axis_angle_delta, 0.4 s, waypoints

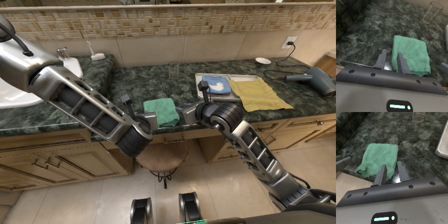R 447 -101 85, 75 36 -56, 45 -89 3, 30. L 431 67 83, 84 7 -54, 8 -100 -1, 29. Base. Head -6 48. Camera 118 -8 432, 67 -7 -74, -10 -99 0

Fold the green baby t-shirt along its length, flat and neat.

right position: 0.4 -1.1 0.9; rotation: -0.12 0.47 -0.87 21.9
left position: 0.2 1.0 1.1; rotation: -0.14 0.70 0.70 16.2
base: 0.0 0.0 0.0
